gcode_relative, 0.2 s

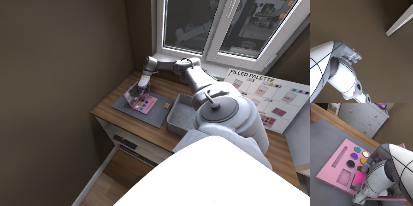R 601 -433 850, -7 0 -100, -25 97 1, 18, tips 16 28 122, 17 74 124, 7 49 68, -11 47 60. L 451 426 1298, 89 -39 -23, -35 -92 18, 104, tips 9 10 133, 25 -112 135, 6 -113 135, -11 -113 131. Base. Head -44 48. Camera 111 -54 1450, 48 -46 -75, -69 -72 0

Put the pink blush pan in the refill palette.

T1 G91 G1 X3.4 Y0.3 Z-7.9 A-0.1 B-0.1 C0.6 S2.2
